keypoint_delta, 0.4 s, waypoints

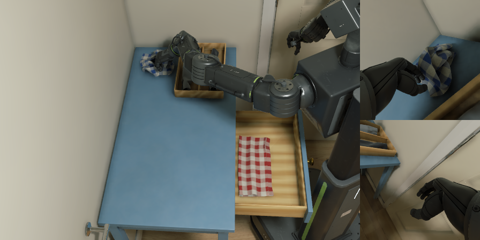R 375 1232 1278, 0 100 0, -30 0 95, 34, tips 13 16 104, 18 62 105, 4 63 105, -10 63 102, -23 65 92. L -174 1328 1315, -7 100 1, 98 7 -18, 11, tips 13 -27 104, 18 -51 105, 3 -51 105, -10 -50 102, -23 -51 92. Base. Camera 2154, -6 79 60, 100 8 0

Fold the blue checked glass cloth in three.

R500500500499500504501500495t500501500r500500500l500500500 L500531503490499501511501497t501488497i500507499m500503499r500505500l500504500 B500500500
